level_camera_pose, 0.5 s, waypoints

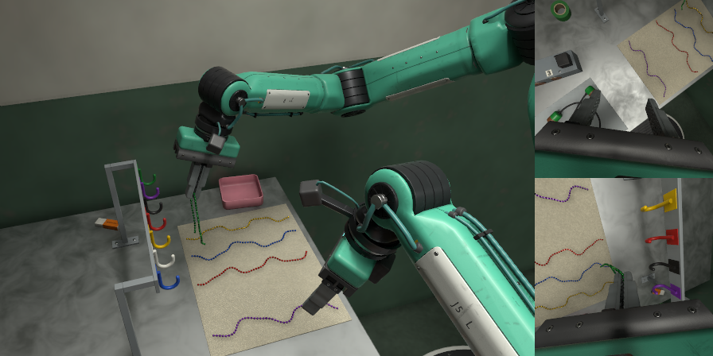R -143 555 728, -32 93 -18, -89 -36 -26, 3. L 79 510 451, -36 91 18, 46 1 89, 70. Camera 761, 0 58 81, 100 0 0
R464639432468593482411464474003 L520627363464591518546501589070

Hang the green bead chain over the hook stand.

R461638433464593489412463471000
